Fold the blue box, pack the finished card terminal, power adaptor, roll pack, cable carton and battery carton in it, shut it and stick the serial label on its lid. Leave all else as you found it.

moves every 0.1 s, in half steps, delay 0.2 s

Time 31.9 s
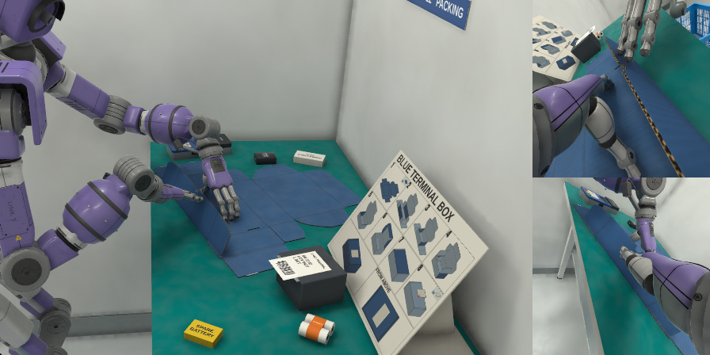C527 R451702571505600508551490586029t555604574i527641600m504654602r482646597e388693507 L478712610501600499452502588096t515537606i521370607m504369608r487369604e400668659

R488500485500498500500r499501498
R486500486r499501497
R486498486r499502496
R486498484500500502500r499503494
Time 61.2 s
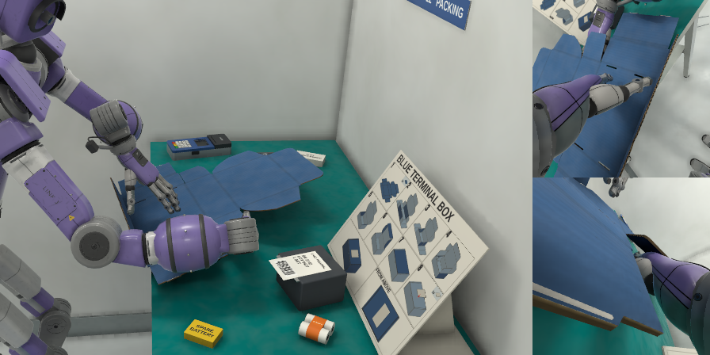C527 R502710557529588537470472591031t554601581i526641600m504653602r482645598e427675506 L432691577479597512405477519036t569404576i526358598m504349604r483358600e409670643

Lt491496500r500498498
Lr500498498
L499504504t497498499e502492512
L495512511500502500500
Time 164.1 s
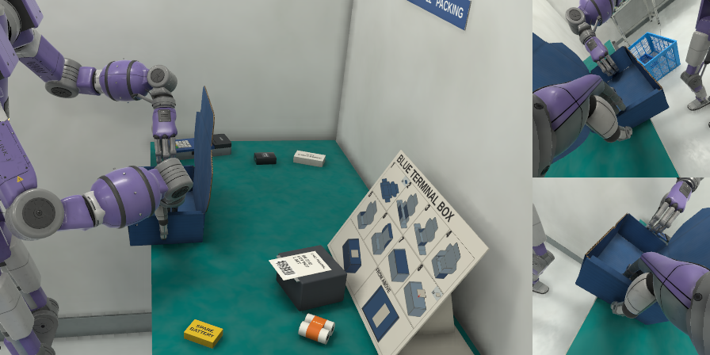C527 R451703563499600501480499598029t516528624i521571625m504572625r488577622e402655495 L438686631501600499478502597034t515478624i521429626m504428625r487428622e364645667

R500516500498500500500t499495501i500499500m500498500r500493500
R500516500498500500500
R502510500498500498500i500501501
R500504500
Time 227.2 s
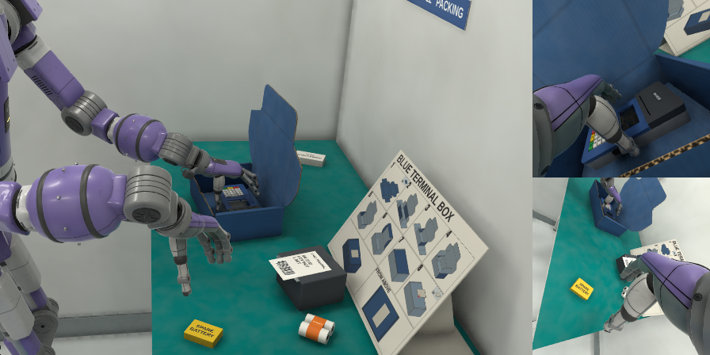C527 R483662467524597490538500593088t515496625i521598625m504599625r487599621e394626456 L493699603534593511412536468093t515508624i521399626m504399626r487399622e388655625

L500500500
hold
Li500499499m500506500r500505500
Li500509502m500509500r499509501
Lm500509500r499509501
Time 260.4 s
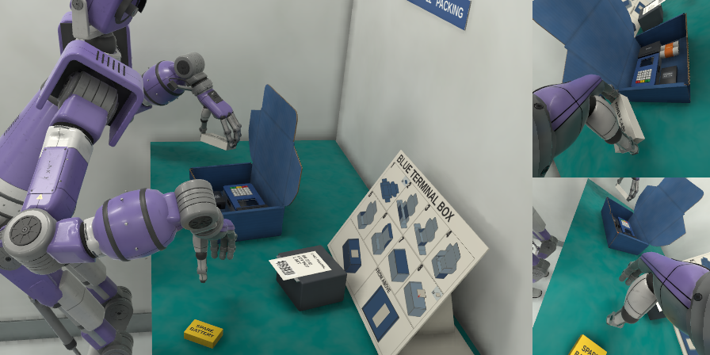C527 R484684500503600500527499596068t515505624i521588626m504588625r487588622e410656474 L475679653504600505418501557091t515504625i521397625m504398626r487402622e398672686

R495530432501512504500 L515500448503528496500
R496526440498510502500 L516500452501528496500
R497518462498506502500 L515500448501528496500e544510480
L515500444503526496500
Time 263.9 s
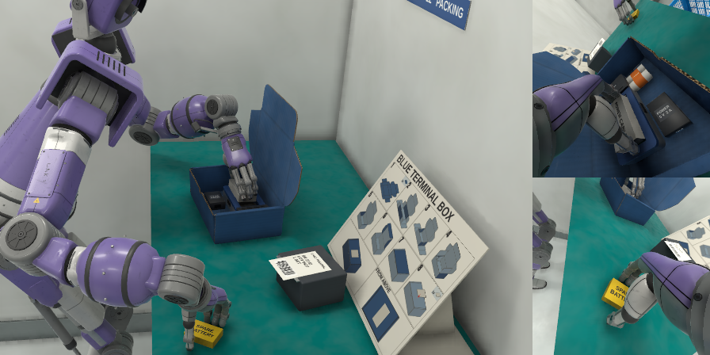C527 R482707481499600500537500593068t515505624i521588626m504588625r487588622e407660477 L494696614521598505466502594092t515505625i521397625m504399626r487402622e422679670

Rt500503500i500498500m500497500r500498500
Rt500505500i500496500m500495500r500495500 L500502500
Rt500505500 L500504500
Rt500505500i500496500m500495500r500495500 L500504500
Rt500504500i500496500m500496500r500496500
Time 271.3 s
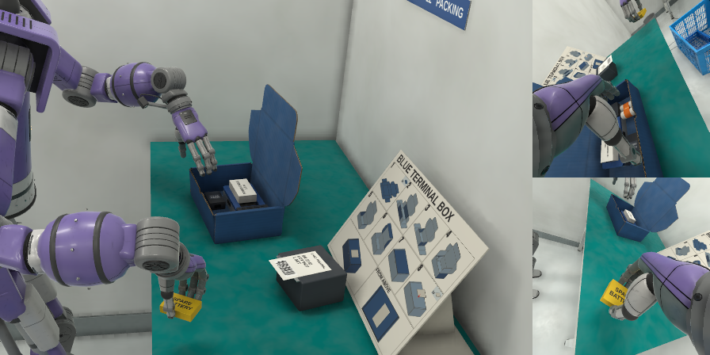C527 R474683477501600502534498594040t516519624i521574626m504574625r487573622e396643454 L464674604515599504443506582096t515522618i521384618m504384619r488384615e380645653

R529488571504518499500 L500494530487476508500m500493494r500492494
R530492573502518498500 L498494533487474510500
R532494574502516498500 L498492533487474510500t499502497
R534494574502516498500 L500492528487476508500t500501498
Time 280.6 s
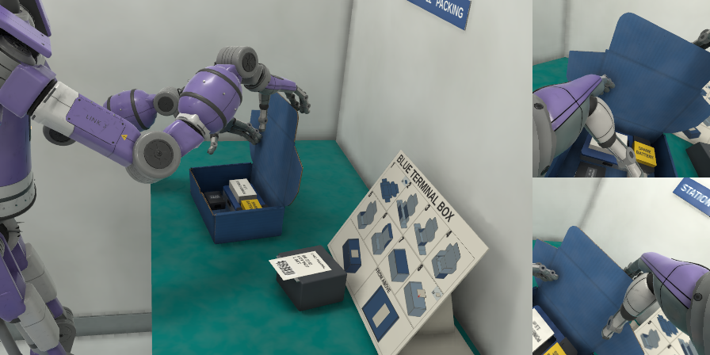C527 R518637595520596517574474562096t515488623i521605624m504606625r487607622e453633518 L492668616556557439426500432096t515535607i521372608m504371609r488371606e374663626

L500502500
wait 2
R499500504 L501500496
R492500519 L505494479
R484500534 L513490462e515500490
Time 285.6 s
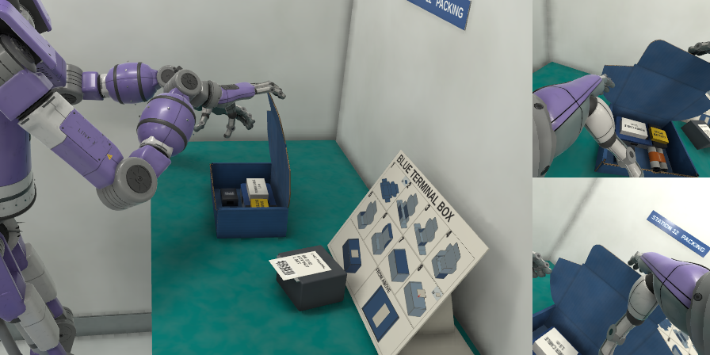C527 R503643607554580527571440537096t515465607i521628608m504629610r488629606e439649518 L482664641536557426410500456096t515535607i522371608m504371609r488371606e369645657

R518504514510508483500 L523496555500504500500
R514504514510508485500 L530496557500504500500
R507502509505504489500 L519498534
hold
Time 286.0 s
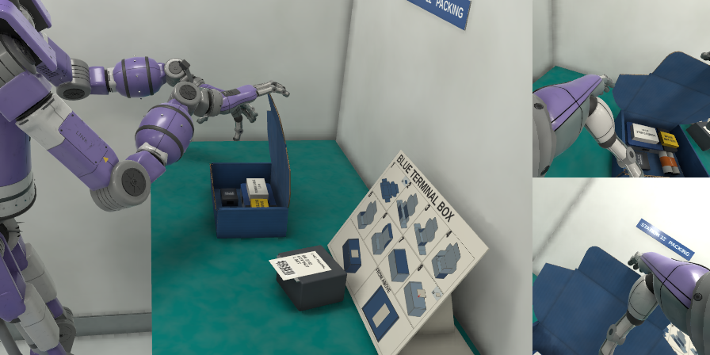C527 R507643610566569529564428527096t515465607i521628608m504629610r488629606e435652522 L485663654533557425409500459096t515535607i522371608m504371609r488371606e377641658

R500500498 L500500500
hold
hold
hold
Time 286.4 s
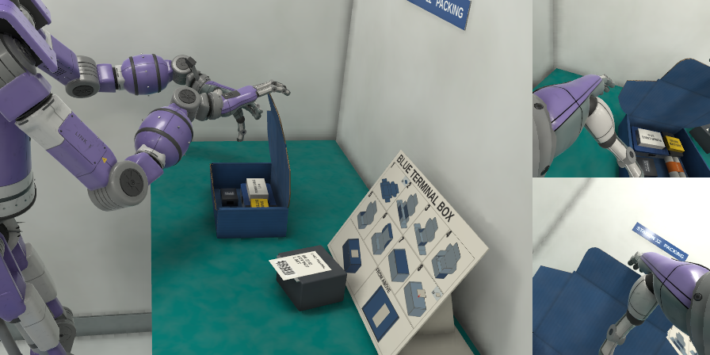C527 R508643611569567529562426526096t515465607i521628608m504629610r488629606e435652522 L487663656533557425408500460096t515535607i522371608m504371609r488371606e379640658

hold
R500500502
hold
hold
hold
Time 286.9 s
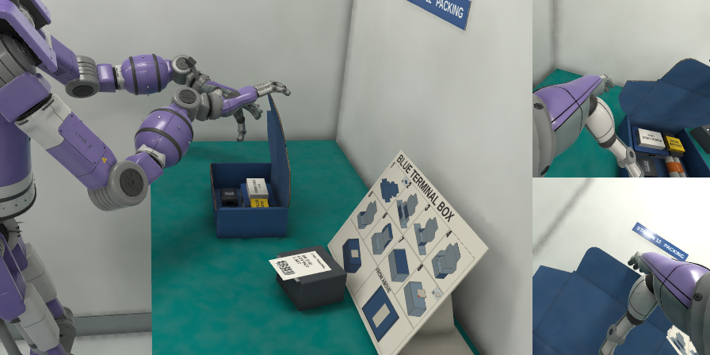C527 R508643611569567529562426526096t515465607i521628608m504629610r488629606e435652523 L487663656533557425408500460096t515535607i522371608m504371609r488371606e379640658

R496510497e499502494
R489520495
R486520498
R484516500502500498500
R484514498
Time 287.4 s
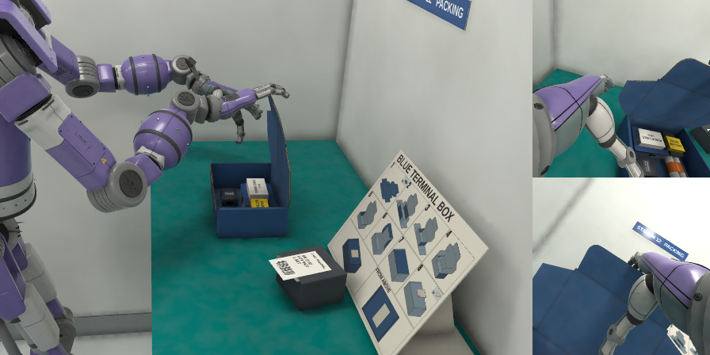C527 R507646610569567529562426526096t515465607i521628608m504629610r488629606e433653521 L487663656533557425408500460096t515535607i522371608m504371609r488371606e379640658

R484516498502500498500
R484518498501500496500i500499501
R486520498501500496500i500498502
R490524497501500496500
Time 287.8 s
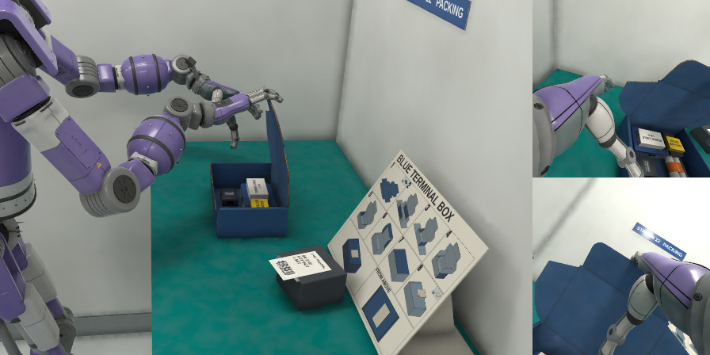C527 R503649610571564530559423524096t515465607i521631606m504629610r488629606e430656520 L487663656533557425408500460096t515535607i522371608m504371609r488371606e379640658

R494528497501500496500i500495504
R496532499499502496500i500493506
R496534499500502498500i500491507e491506495
R498528500i499489508
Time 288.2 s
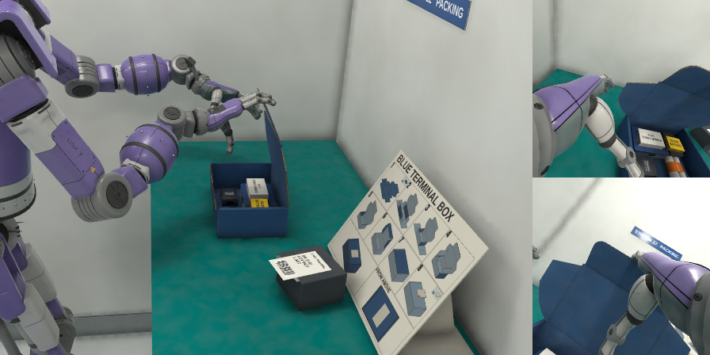C527 R500652610573560531556420523096t515465607i522634604m504629610r488630605e426658519 L486663656533557425408500460096t515535607i522371608m504371609r488371606e379640658

R504518499i499488509
R506512499i499488508
Ri499489508
Ri499490507
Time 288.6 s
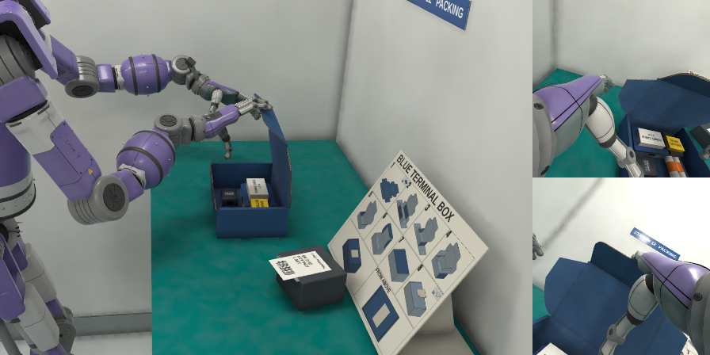C527 R500655610574559531555419522096t515465607i521631607m504629610r488630606e426659518 L487663656533557425408500460096t515535607i522371608m504371609r488371606e379640658

Ri499491506
hold
hold
Ri499494503
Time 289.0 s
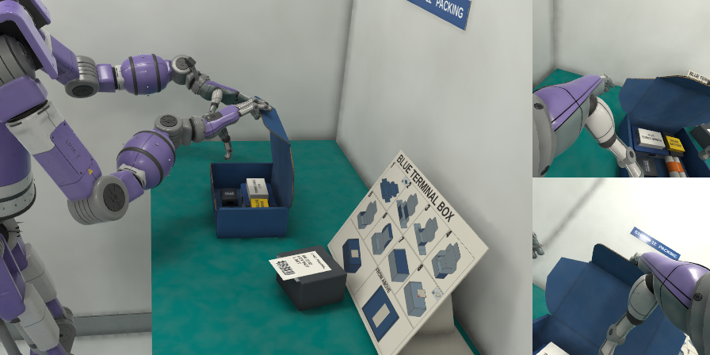C527 R500655610574559531555419522096t515465607i521626610m504629610r488629606e426659518 L487663656533557425408500460096t515535607i522371608m504371609r488371606e379640658

R504508499i499495502
R500516500500500500500i499496502
R498524498502500498500i499497502
R498528498502500498500i499497502
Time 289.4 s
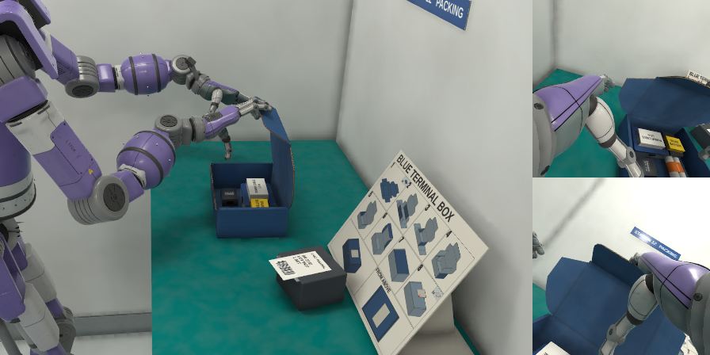C527 R500655610574559531555419522096t515465607i521625610m504629610r488629606e425659518 L487663656533557425408500460096t515535607i522371608m504371609r488371606e379640658

R502528498502502498500i499497502
R506528499501502496500i499497502
R508528501501500496500
R506530499501500496500i498497502
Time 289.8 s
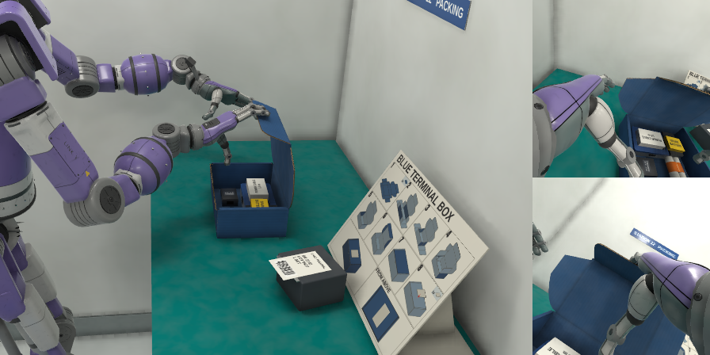C527 R499660610577556532552417521096t515465607i522627609m504629610r488629606e423660518 L487663656533557425408500460096t515535607i522371608m504371609r488371606e379640658

R506530499501500496500
R508528501503500496500
R508528503503502494500
R508528501503502494500m501498500
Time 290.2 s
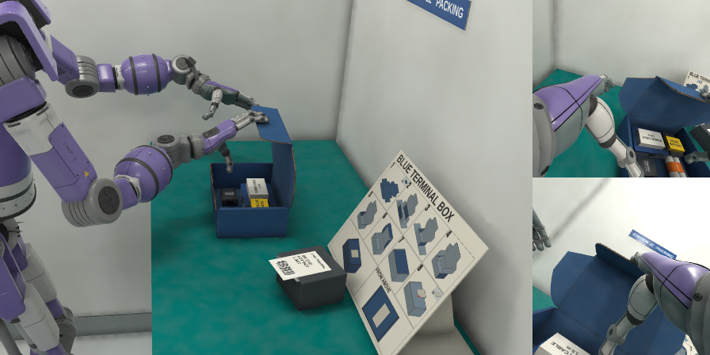C527 R500664610579551533547414520096t515465607i521629608m504630609r488629606e423660518 L487663656533557425408500460096t515535607i522371608m504371609r488371606e379640658

R508526501503500494500
R506518501m501497501
R504508499500500500500
Rm500497502
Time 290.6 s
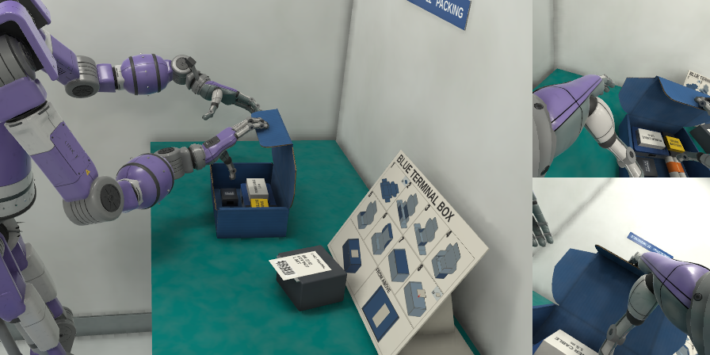C527 R501668610582545534541411517096t515465607i521628608m504630608r488630606e423660520 L487663656533557425408500460096t515535607i522371608m504371609r488371606e379640658

Ri499496503m500497502
R502496500499500504500m500497502
R496464497497500510500
R489434491496498517500i500497502m500497501
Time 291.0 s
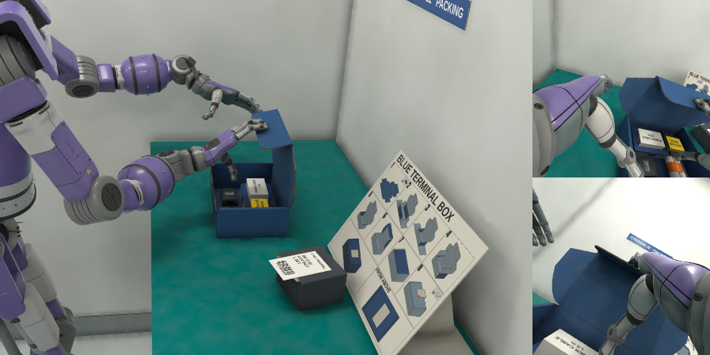C527 R501668610582545535541411517096t515465607i521628609m504630609r488630606e423660520 L487663656533557425408500460096t515535607i522371608m504371609r488371606e379640658

R484432486498498518500i500498501m500499500
R479450479503498520500m500501499e499502476
R477466461507498523500i500502498m500502499
R478476442511500525500i501503497
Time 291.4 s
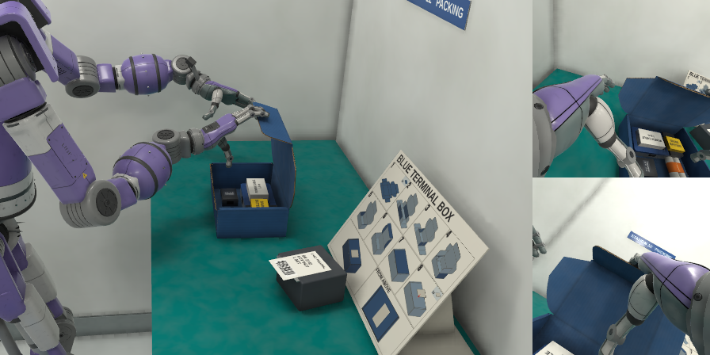C527 R498657608576555535552416519096t515465607i520625611m504627610r488629606e422661515 L487663656533557425408500460096t515535607i522371608m504371609r488371606e379640658

R485480435515500524500i501503498
R492482437515500522500
R496488442515500522500i500501500e503494447
R499494450515500524500
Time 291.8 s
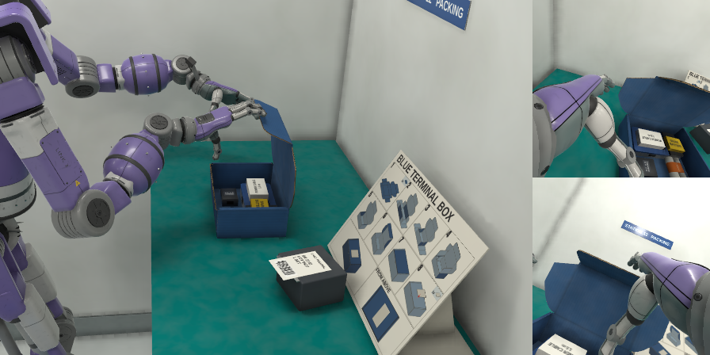C527 R493651596565564541566426512096t515465607i521628608m504628609r488629606e420661504 L487663656533557425408500460096t515535607i522371608m504371609r488371606e379640658

R500496454517500524500
R500498456517500522500
R502502455517500522500
R504502455517500522500
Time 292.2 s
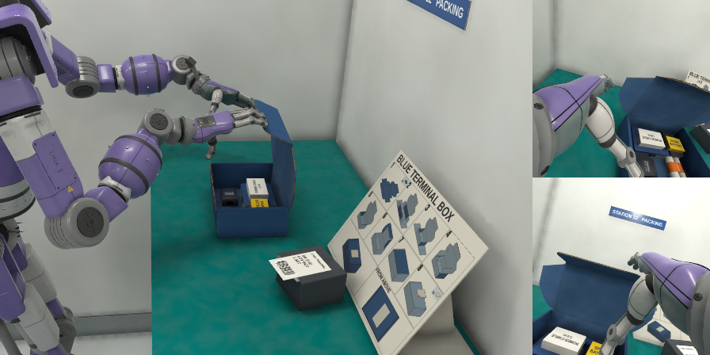C527 R492650584551569551579439503096t515465607i521628608m504628609r488629606e420660494 L487663656533557425408500460096t515535607i522371608m504371609r488371606e378640658

R502504455517500522500
R504504457515500524500e500482454
R508506457515500524500
R514510454517500522500 L504502499
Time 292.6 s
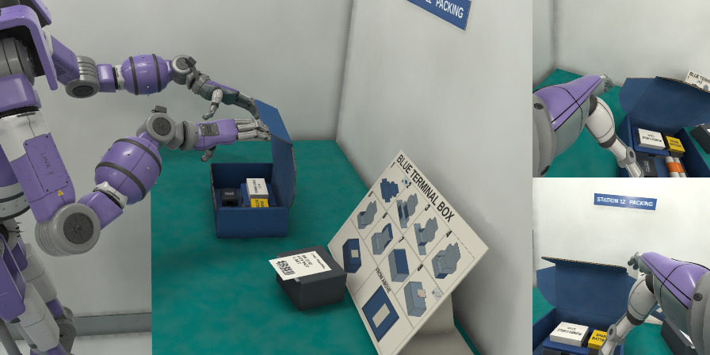C527 R492651576541570559588452497096t515465607i521628608m504628609r488629606e419657484 L487663656533557425408500460096t515535607i522371608m504371609r488371606e379640658

R520518455517500522500 L516506498
R526522454515500522500 L526506497
R530526456517500522500e506470457 L529508494
R531528460517502524500 L529506492
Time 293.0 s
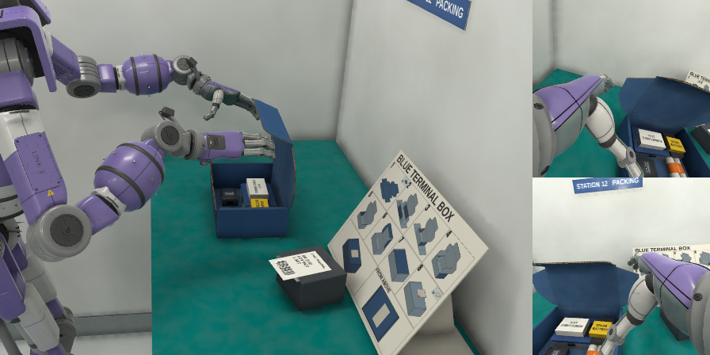C527 R496654565526567569595471492096t515465607i521628608m504629609r488629606e419652474 L490664656533557425408500460096t515535607i522371608m504371609r488371606e382640657

R532528470517502524500 L527506490
R535528487515500520500 L525504489
R541532505513500519500 L524506485
R545534522512500515500 L524506485
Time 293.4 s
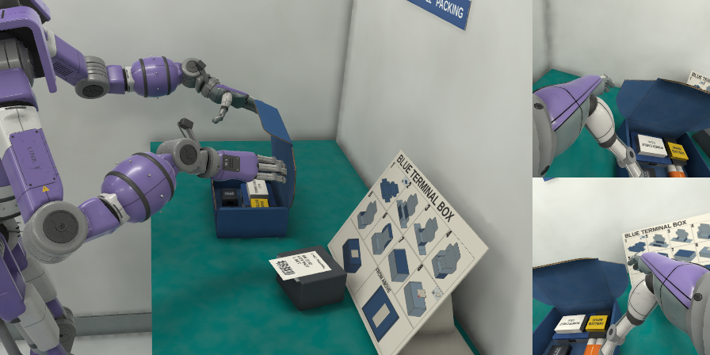C527 R503660559516562577599489489096t515465607i521628608m504629609r488629606e422647469 L496665654533557425408500460096t515535607i522371608m504371609r488371606e388639654

R543528539509500511500 L522506483
R536516542505500507500 L518502484
R520506528 L511502489
R505502509500502502500
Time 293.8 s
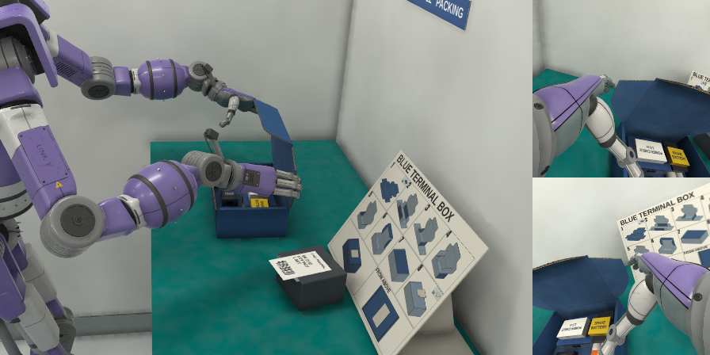C527 R511665565510557581599499489096t515465607i521628608m504629609r488629606e429648478 L500666651533557425408500460096t515535607i522371608m504371609r488371606e392639652

hold
R500500498500500500500
L500500500
R500500500
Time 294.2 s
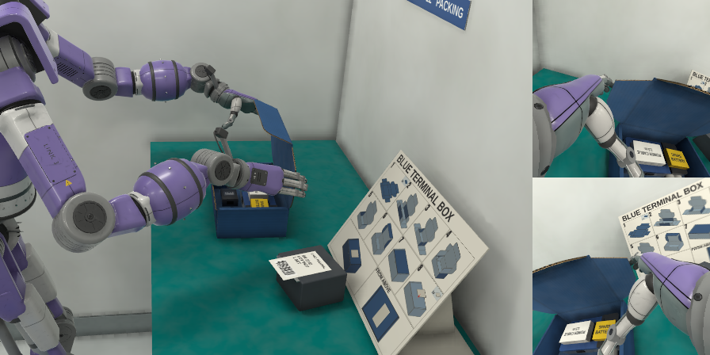C527 R513666567510557582599500488096t515465607i521628608m504629609r488629606e430648479 L501666650533557425408500460096t515535607i522371608m504371609r488371606e393639651

R498500502 L498500498
R497502506 L493500495
R493504509 L489500491
R487502508 L485502490
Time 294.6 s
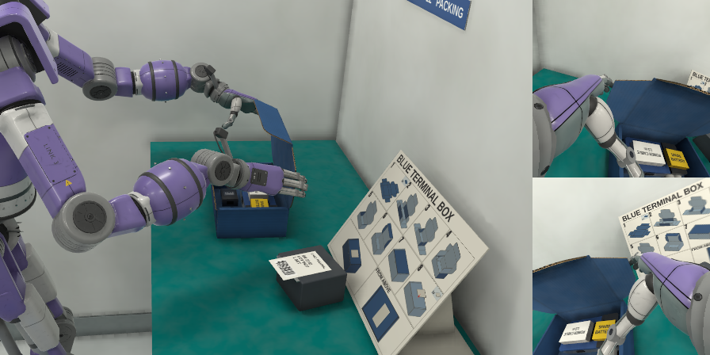C527 R513666568510557582599500488096t515465607i521628608m504629609r488629606e429649480 L501666649533557425408500460096t515535607i522371608m504371609r488371606e392639652

R482500502 L485500490
R480502503 L487502490
R480502503 L487502490i500501501
R482502504 L484502488i500502502e481504509
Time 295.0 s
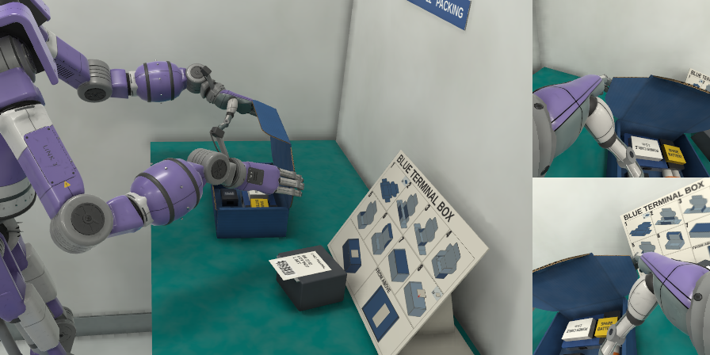C527 R510666569510557582599500488096t515465607i521629608m504629609r488629606e427650480 L498666647533557425409500460096t515535607i521370607m504371609r488371606e388641652

R483502506 L484502486
R483500506 L486502484i501504503
R483500508i502498502 L488502483i502505504
R483502508i502497502 L488502483
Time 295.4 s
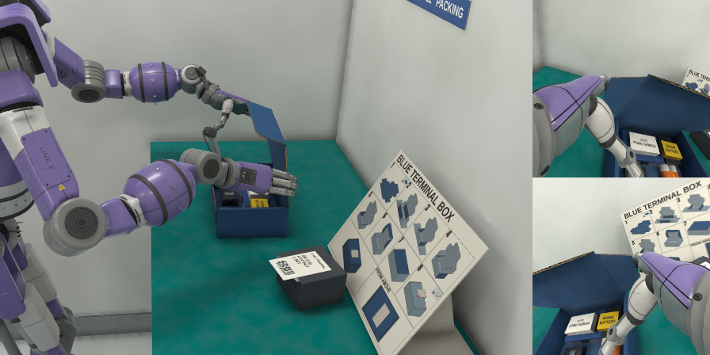C527 R506667569510557582599500487096t515465607i520630607m504629609r488629606e425652479 L494667646534557425409500459096t515535607i519369606m504371609r488371606e383643654

R483500510i503496503 L485502482i503506504
R481500511 L487502481i504506504
R481500511i503496503 L488502483i504505504
R481500513i503496503 L488502483
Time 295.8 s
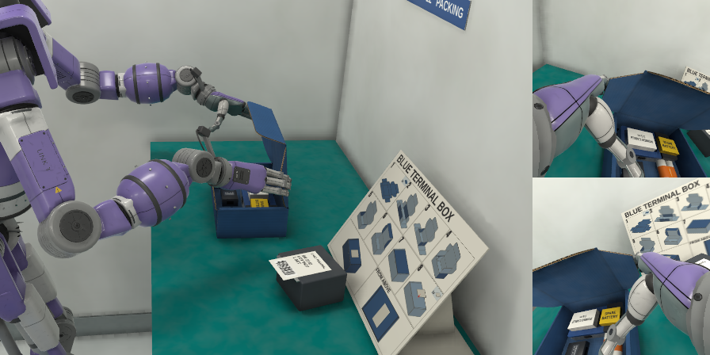C527 R502667570510557582599501487096t515465607i520630607m504629609r488629606e422653480 L491667643534557425409500459096t515535607i520372608m504371609r488371606e379644654

R484502514i503496503 L490500485
R489502509
L499500494i502501501
hold
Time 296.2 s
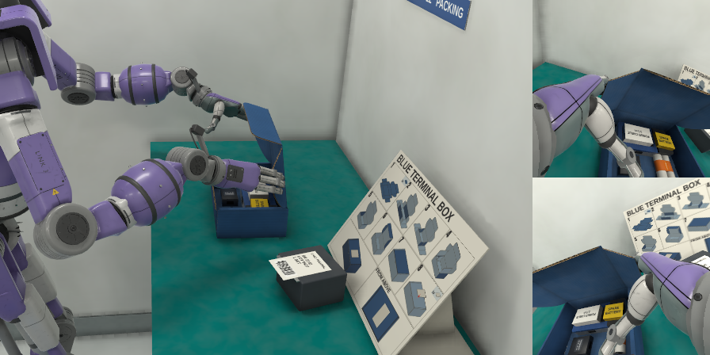C527 R499667572510557582599500487096t515465607i521628609m504629609r488629606e420655481 L489667641534557425409500459096t515535607i522374610m504371609r488371606e377645655

Li501500500
Ri501499501 L499500496i501500500
R493502505 L493502493
R487502506 L489504489i501500500
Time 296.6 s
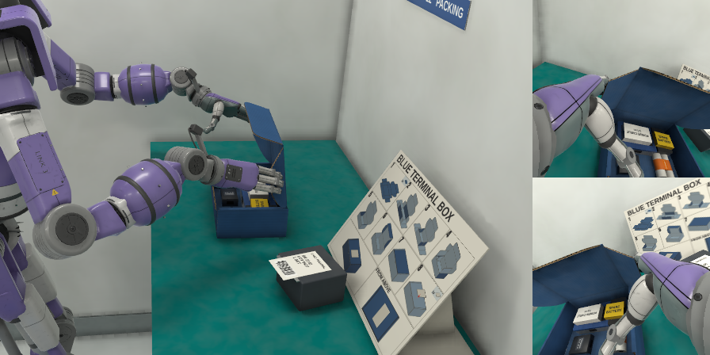C527 R499667572510557582599500487096t515465607i522627609m504629609r488629606e420655481 L489667641534557425409500459096t515535607i522373610m504371609r488371606e377645655

R483504508i501499501e496502499 L487504490
R483504510 L487502490i501500500
R485504510i500499501 L488502487i500501500
R485504510 L490502485i500501501
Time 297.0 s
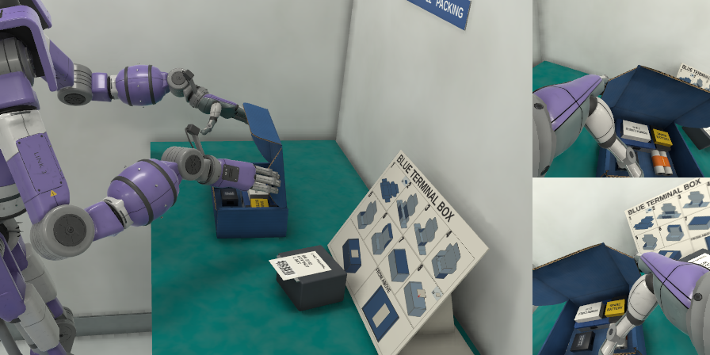C527 R496668573510557582599500487096t515465607i522628608m504629609r488629606e419656481 L487668639533557425409500459096t515535607i522372608m504371609r488371606e374646655

R485504512 L490500485
R486502514i501497502 L490500485i500503502
R488502514i501496502 L492502485i501504503
R488500516i501495503 L492504483
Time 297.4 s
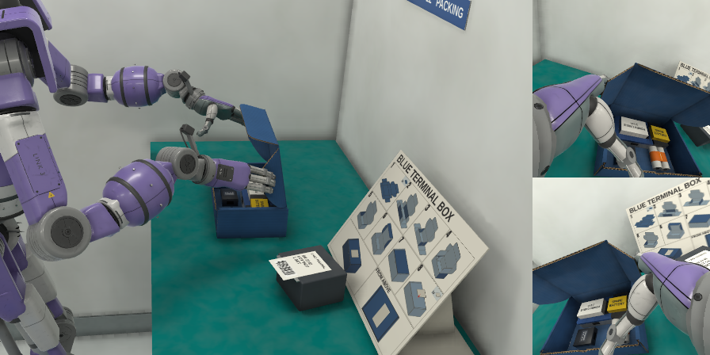C527 R494668575510557582599500487096t515465607i521630607m504629609r488629606e417657482 L484668637533557425409500459096t515535607i520369607m503371609r488371606e371646655

R486500516 L492502483i502505503
R484502516i502494504 L494502483i502506504
R486502516 L496502482
R486502518i503493505 L496502482i503505504
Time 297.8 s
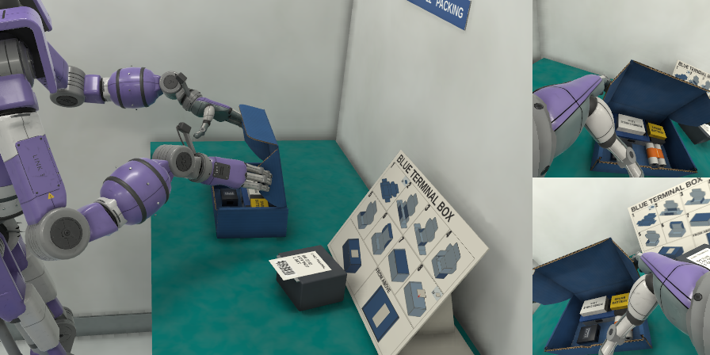C527 R491668577510557582599500487096t515465607i520630607m504629609r488629606e415659484 L483668634534557425409500459096t515535607i520370607m504371609r488371606e370647655

R486502518 L494504483
R490502515i504494504 L496502482i503505503
R493502511
L499500494
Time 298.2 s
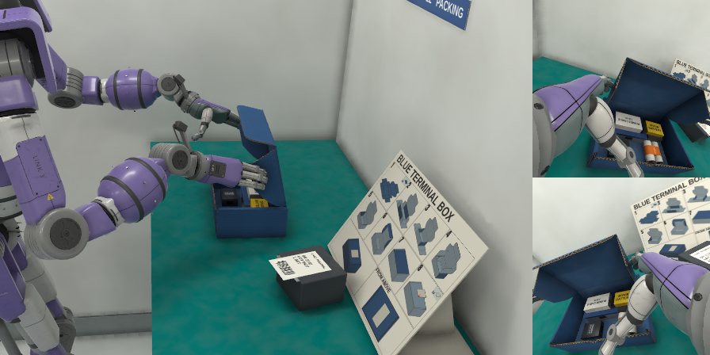C527 R489669580510557582599501487096t515465607i520628609m504629609r488629606e414660486 L482669631534557425409500459096t515535607i521372609m504371609r488371606e369648654

hold
Li502503502
hold
R496502501i501497502 L494504497502502500500
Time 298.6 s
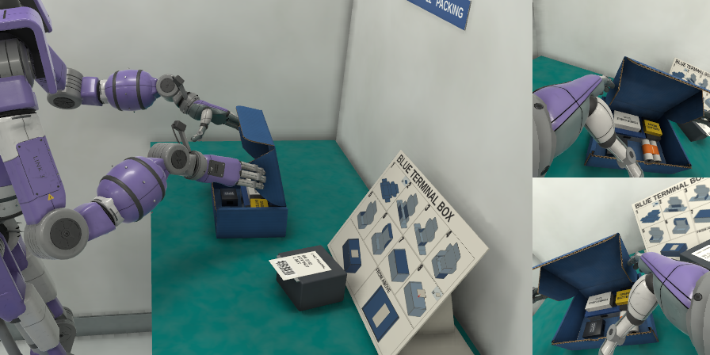C527 R489669581510557581599501487096t515465607i522627609m504629609r488629606e414660487 L482669630533557425409500459096t515535607i521373609m504371609r488371606e369648654

R486510498496496499500 L483512496506504501500
R477516495490494499500 L475518497508506503500i502503502
R475520495490492501500 L473520497508508503500
R475524495490492501500i501498502 L475524497508508503500
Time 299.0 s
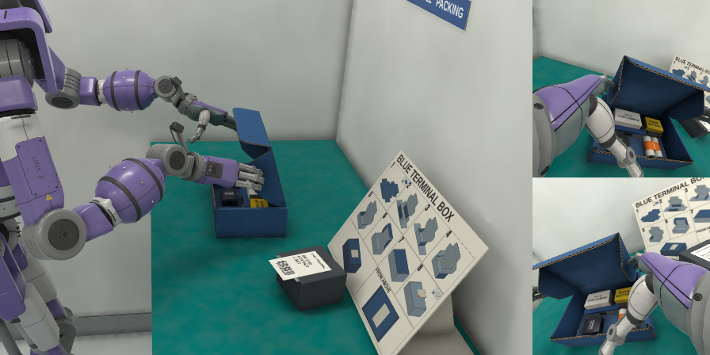C527 R486671580508560579599500490096t515465607i522627609m504629609r488629606e413660485 L478672630531561427408500461096t515535607i522372609m504371609r488371606e366648655

R477524493490492501500i500498502 L477526497509508505500i500502502
R481522492490494501500 L480524499509508505500
R483524492490494501500i500499501 L482526502508506503500
R485526494492494499500i499500499 L485526506508506503500i499500500
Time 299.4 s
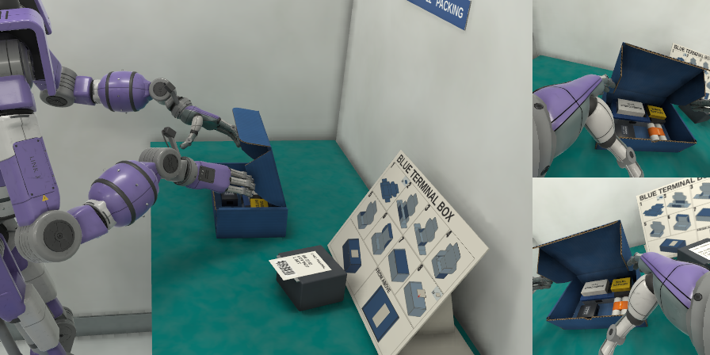C527 R481676578505566575600500494096t515465607i522626610m504629609r488629606e412659482 L473677630526566429406500466096t515535607i522373610m504371609r488371606e363647656

R487528494490494499500i499502498e502492486 L487526506510506503500i499498498
R487528494490494501500i499502498 L486524504510506503500
R491526495492494501500 L488524504508506503500
R491524495494496501500i500501499 L490522503506504503500
